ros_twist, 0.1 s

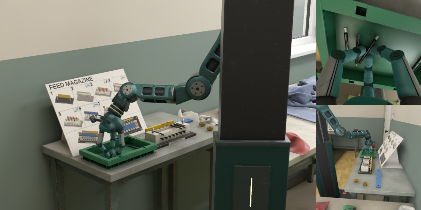R 118 482 22, -2 4 -100, 50 -87 -4, 13, tips 0 -16 152, 12 7 152, -13 7 152. Base. Camera -1674 256 707, 96 3 -27, 3 -100 0

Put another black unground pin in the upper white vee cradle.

twist: {linear: {x: 0.000, y: 0.000, z: 0.000}, angular: {x: 0.00, y: 0.00, z: 0.00}}
gripper: {position: 0.014}
thumb: {thumb_x: 0.000, thumb_y: 0.016, thumb_z: 0.000}
index: {index_x: 0.000, index_y: 0.000, index_z: 0.000}
middle: {middle_x: 0.000, middle_y: 0.000, middle_z: 0.000}
cmd_vel: {linear: {x: 0.000, y: 0.000}, angular: {z: 0.00}}
